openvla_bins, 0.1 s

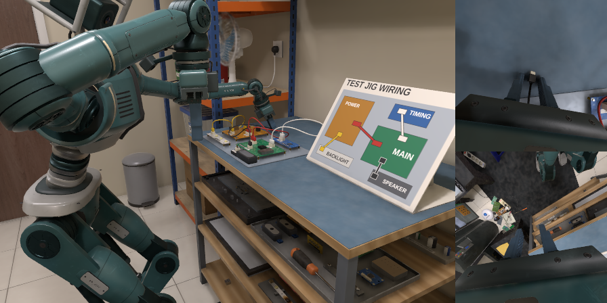R -60 -40 661, 3 94 33, -10 -33 94, 33. L 205 -100 1485, 44 82 36, 15 33 -93, 30. Base. Camera 424, -4 -94 -33

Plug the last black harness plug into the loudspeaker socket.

128 128 128 128 128 128 76 128 127 128 128 128 128 71 128 128 128
